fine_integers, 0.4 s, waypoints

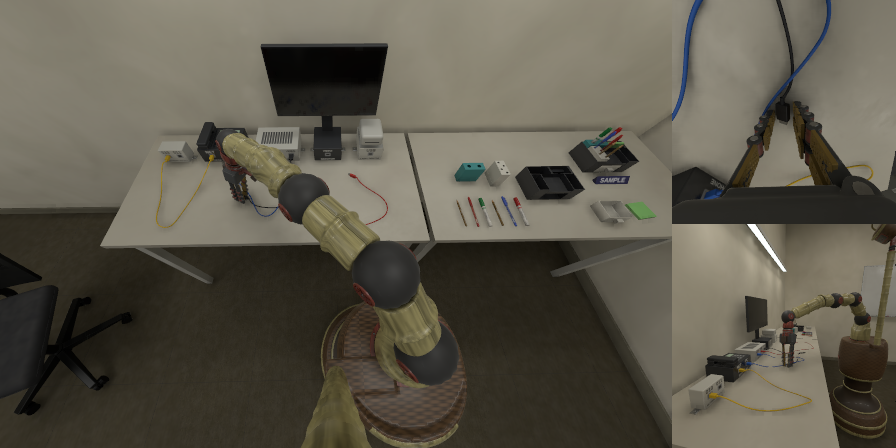R 621 573 24, -3 21 -98, -92 37 11, 29. Base. Camera 43 196 801, 48 -2 -88, -3 -100 1
62074,57262,2421,-16796,25235,2961,2917,0,0,0

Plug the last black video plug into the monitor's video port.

61462,55663,2205,-16805,25280,2952,2918,11,6,-1
